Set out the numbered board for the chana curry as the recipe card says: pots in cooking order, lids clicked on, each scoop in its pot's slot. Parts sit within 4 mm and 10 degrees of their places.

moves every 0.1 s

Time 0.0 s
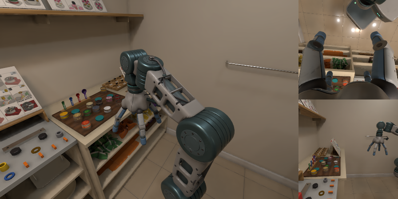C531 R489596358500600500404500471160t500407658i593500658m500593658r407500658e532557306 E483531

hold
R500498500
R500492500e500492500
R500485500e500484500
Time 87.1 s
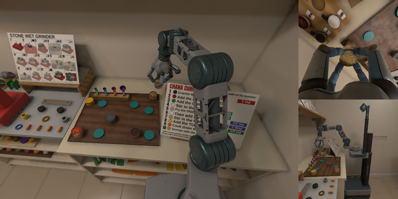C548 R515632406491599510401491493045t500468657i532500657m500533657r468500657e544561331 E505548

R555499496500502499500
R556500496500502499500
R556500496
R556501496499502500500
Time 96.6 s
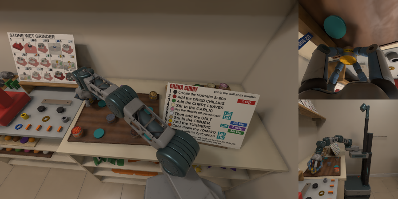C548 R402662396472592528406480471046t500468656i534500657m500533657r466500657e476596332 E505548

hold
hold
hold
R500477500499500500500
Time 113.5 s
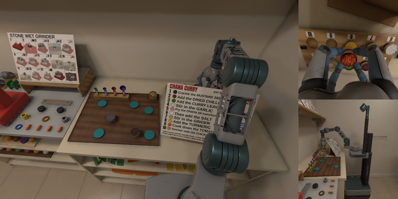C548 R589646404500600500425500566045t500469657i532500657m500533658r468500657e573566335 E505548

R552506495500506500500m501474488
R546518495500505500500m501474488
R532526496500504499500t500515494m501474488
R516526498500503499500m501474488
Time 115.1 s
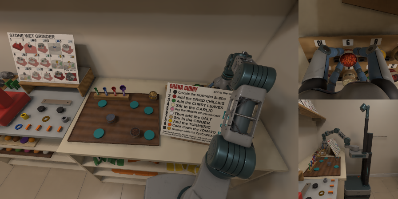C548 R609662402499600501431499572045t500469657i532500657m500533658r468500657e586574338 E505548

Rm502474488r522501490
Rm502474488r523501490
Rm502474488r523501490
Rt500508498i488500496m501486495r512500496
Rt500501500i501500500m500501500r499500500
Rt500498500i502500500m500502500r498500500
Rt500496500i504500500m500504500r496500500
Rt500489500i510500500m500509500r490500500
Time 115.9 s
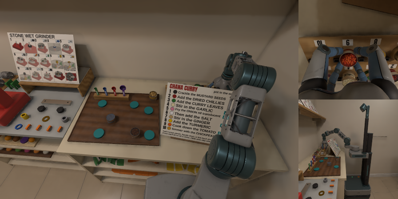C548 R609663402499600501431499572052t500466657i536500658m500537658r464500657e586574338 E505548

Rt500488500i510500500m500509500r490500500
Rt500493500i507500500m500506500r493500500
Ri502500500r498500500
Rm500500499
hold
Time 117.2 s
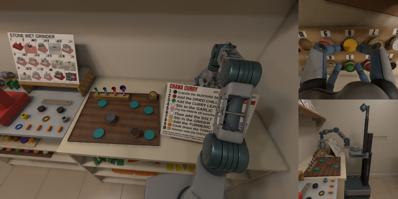C548 R586653410499600500431499572068t500456658i543500658m500544657r457500658e574571340 E505548

R447500515
R447499513
R447499510
R446499507
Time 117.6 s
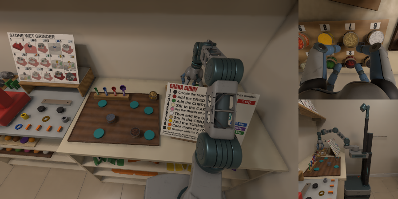C548 R567652414499600500431499573068t500456658i543500658m500544657r457500658e562571344 E505548

R446499504
R446499501
R446499499500500500500
R445499496
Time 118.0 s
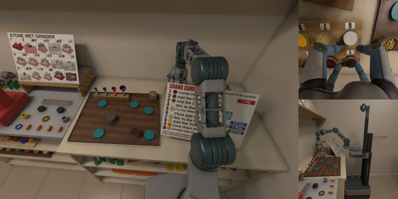C548 R541652415499600500431499573068t500456658i543500658m500544657r457500658e550571344 E505548

R445499494
R447499492
R448499492
R449499492
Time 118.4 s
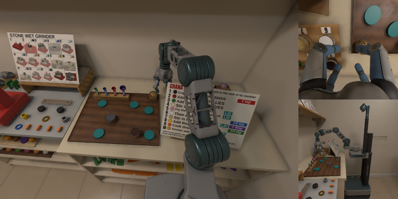C548 R519652411499600500431499573068t500456658i543500658m500544657r457500658e539570343 E505548

R456499493
R466500494
R479500496
hold
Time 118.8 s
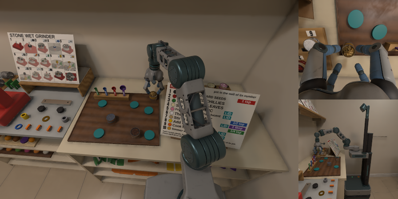C548 R507652409499600500431499573068t500457658i543500658m500544657r457500658e531570343 E505548

hold
R501500500
hold
R500501500
R501508499
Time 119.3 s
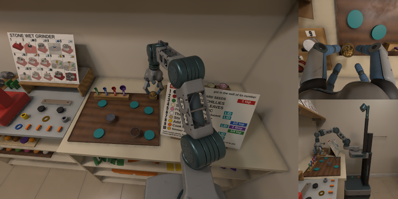C548 R507652409499600500431499572068t500457658i543500658m500544657r457500658e531570343 E505548

R501516499500500499500
R501522499
R500523499
R501519499
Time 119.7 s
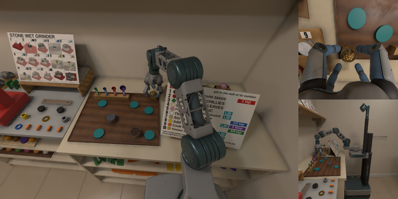C548 R507660409500600500431500572068t500457658i543500658m500544657r457500658e530572344 E505548

R500514500
R500508500
hold
hold
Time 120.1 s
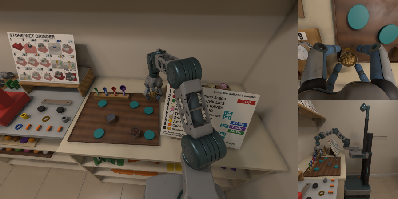C548 R507664409500600500431500572068t500457658i543500658m500544657r457500658e530573345 E505548

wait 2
Rt500512500i487500500m500489500r512500500
hold
Rt500513500i487500500m500488500r513500500
Rt500506500i498500500m500490500r506500500
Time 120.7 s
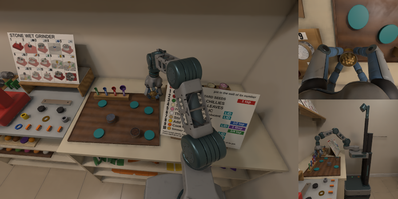C548 R507664409500600500431500572048t500467658i533500658m500535658r466500658e530573345 E505548

Rt500503499i494500498m500496499r505500498
Rt500509496i485500494m500487495r514500494
Rt500514493i476500490m500479490r522500490
Rt500515493i475500489m500477489r524500489
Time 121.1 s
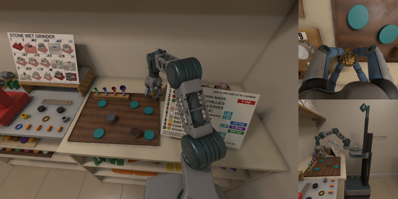C548 R507664409500600500431500572045t500469657i532500658m500533657r468500657e530573345 E505548

R500493500m500478490
R501481500r523500490
R511473502
R528472504499501500500
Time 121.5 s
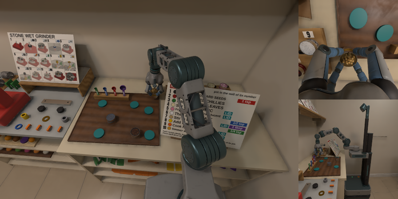C548 R510656409500600500431500572045t500469657i532500658m500533657r468500657e531571344 E505548

R544477506499502500500
R553485507500503500500
R556491508500503500500
R557493508500503500500e533502502
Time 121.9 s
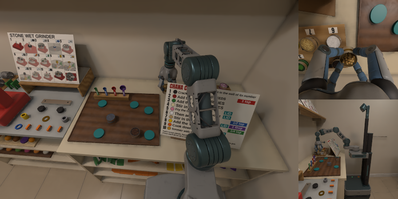C548 R528650412500600500434500575045t500469657i532500658m500533657r468500657e542569343 E505548

R558493508500503500500e532503502
R558492507500504500500e529503503
R557493506500504500500
R556494504500503499500
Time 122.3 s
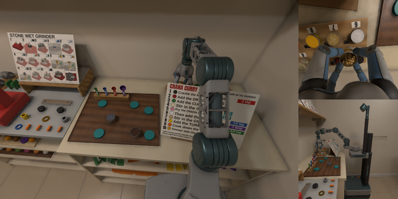C548 R555647415500600500438500578045t500469657i532500658m500533657r468500657e555570344 E505548

R558495501500503499500
R558495498500504500500
R558496496500504500500
R558497493500504500500
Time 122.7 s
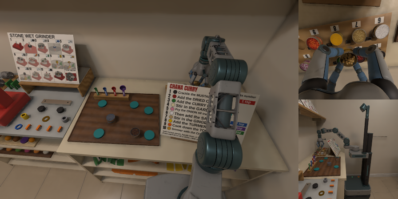C548 R576646415500600500441500581045t500469657i532500658m500533657r468500657e566572344 E505548

R557498491500504500500
R556498489500503499500
R556499487500503499500
R556499486501504500500
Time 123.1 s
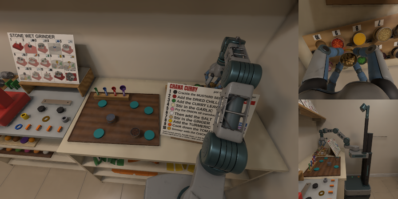C548 R603645410500600500446500584045t500469657i532500658m500533657r468500657e578574342 E505548

R556500485500504500500
R557500485500503499500
R552507487500503499500
R547517488
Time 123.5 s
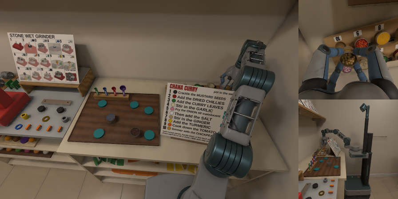C548 R625647404500600500450500587045t500469657i532500658m500533657r468500657e590578340 E505548

R534524491500502500500
R517526496
R504520500
R500510500
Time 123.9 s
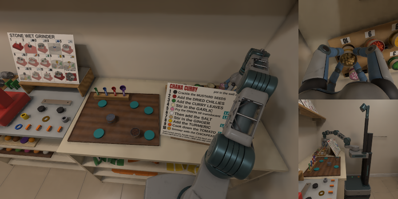C548 R632656402500600500451500587045t500469657i532500658m500533657r468500657e596583340 E505548

R500502499501501500500
hold
hold
R499506500
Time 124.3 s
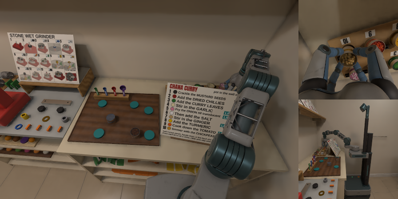C548 R632657402500600501452500588045t500469657i532500658m500533657r468500657e596582340 E505548

R499512500500500501500
R499514500t500513495m500477490
R500512500
R500507499
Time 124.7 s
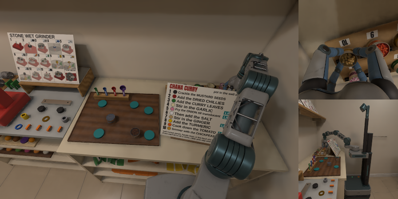C548 R632662402499600500452499588045t500469657i532500658m500533657r468500657e596584341 E505548

hold
R500500500
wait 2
Rt500507498i488500496m500488496r512500496
Rt500501500i499500500m500501500r499500500
Rt500498500i502500500m500502500r498500500
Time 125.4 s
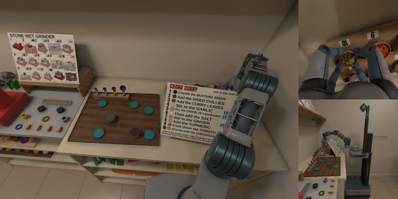C548 R632662402499600501452499588048t500468657i533500658m500535658r466500658e596584341 E505548

Rt500496500i504500500m500504500r496500500
Rt500490500i511500500m500510500r490500500
Rt500489500i511500500
Rt500493500i507500499m500505500r494500500
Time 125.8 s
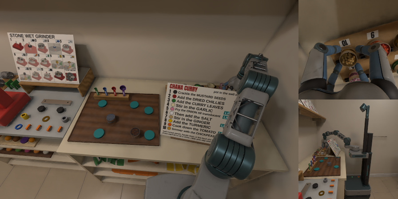C548 R632662402499600500452499588067t500457657i543500658m500543658r457500658e596584341 E505548

hold
hold
hold
R499493500
R498480500
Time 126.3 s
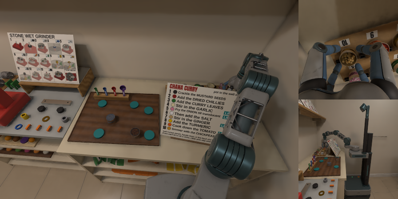C548 R632662402499600500452499588068t500456657i544500657m500544658r457500658e596583340 E505548

R487474502
R467479504500499500500
R450488506500498500500
R443495507500498500500
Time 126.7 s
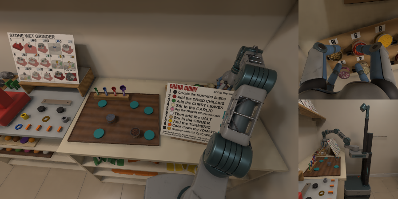C548 R620653404499600501451499587068t500456657i544500657m500544658r457500658e589576339 E505548

R443498506500498500500
R443500506
R442500506499498500500
R442500507499498501500
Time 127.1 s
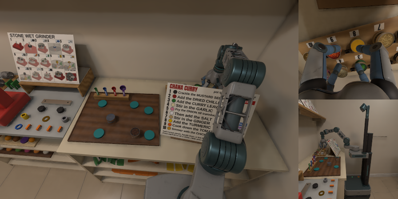C548 R596653406500600501449499586068t500456657i544500657m500544658r457500658e576570339 E505548

R442500507500497501500e475494501
R443500506e475495501
R443499506500498500500e473497503
R442500507499497500500
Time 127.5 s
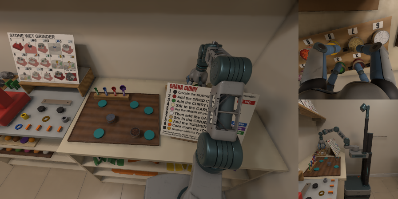C548 R569653409500600501446499584068t500456657i544500657m500544658r457500658e565567339 E505548

R442500507
R443500507500498500500
R443500506500497500500
R443500505
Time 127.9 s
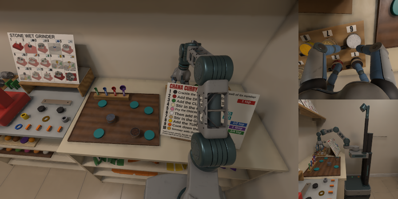C548 R545653412500600500442500582068t500456657i544500657m500544658r457500658e552568342 E505548

R443500502500498501500
R443499498500497501500
R443500493500497500500
R444500487500498500500
